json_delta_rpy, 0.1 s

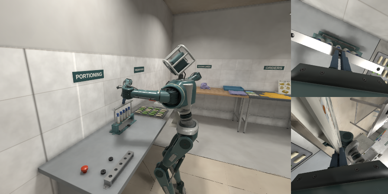R 108 -409 187, -40 61 -68, -87 -1 50, 2. L 545 79 249, 26 5 -96, 18 -98 -1, 9. Base. Camera -157 1169 638, 38 -89 -25, -92 -40 1

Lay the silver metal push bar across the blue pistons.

{"right": {"grip": 0.00}, "left": {"grip": 0.00}}
